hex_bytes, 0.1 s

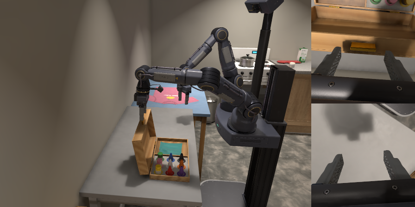R 197 603 1507, -1 100 0, 48 0 -88, 70. L -64 515 1094, -2 100 1, -11 1 -99, 75. Base. Camera 783, 0 38 92, 100 0 0

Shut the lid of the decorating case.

8008008008008008005DD800803862800800800529800800800
